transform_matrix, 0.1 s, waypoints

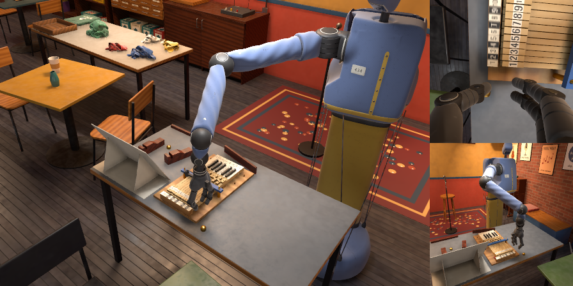R 851 -542 100, -1 0 -100, -98 21 2, 40, tips 0 -32 177, 15 30 178, -15 31 178. Base. Camera 1999 87 1293, -75 -37 -55, -45 89 2
matrix: -0.206 -0.978 -0.015 0.851 -0.978 0.206 0.004 -0.542 -0.001 0.015 -1.000 0.100; gripper: 0.040; thumb: 0.000 -0.032 0.177; index: 0.015 0.030 0.178; middle: -0.015 0.031 0.178
base: 0.000 0.000 0.000

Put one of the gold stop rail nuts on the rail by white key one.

matrix: -0.214 -0.977 -0.020 0.889 -0.977 0.214 0.001 -0.512 0.003 0.020 -1.000 0.090; middle: -0.015 0.030 0.178
base: 0.000 0.000 0.001
